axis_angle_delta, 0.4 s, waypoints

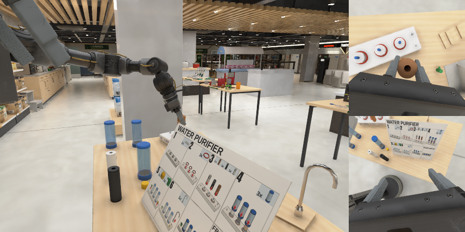R 538 -121 486, 22 46 -86, 91 -42 0, 110. L 596 592 189, 43 10 -90, 25 -97 1, 39. Base. Camera 797 -376 480, -24 94 -26, 97 24 0

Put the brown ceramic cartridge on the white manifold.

right position: 0.0 0.0 0.0; rotation: 0.58 0.76 0.31 0.1
left position: 6.6 5.0 -1.2; rotation: 0.10 -0.12 0.99 8.2; gripper: 2.2
base: 0.0 0.0 0.0
